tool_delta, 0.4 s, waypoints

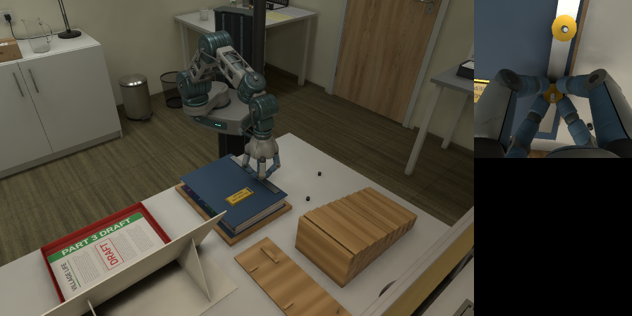R 76 757 934, 0 100 0, 100 0 2, 19, tips 0 -19 157, 19 0 157, 0 19 156, -19 0 157. Base. Camera 1597, 0 59 81, 100 1 0

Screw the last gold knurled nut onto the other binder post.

R500500500500500602485t500512495i479502489m499478488r522502488 B500500500
